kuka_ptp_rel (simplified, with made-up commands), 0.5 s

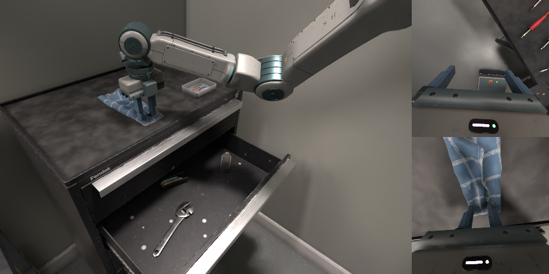R joints 18 33 88 31 -107 46, 548 -492 333, -1 -3 -100, -74 -67 3, 30. L joints 43 0 60 0 -103 0, 724 239 342, 0 0 -100, 0 -100 0, 110. Torso joints 930. Camera 435 113 715, -8 -78 -61, -100 7 5

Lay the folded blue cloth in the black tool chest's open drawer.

R: PTP_REL {A1 -2.76, A2 5.81, A3 8.32, A4 -1.85, A5 6.80, A6 1.44}
L: PTP_REL {A1 0.07, A2 0.01, A3 -0.19, A4 0.01, A5 0.09, A6 0.00}
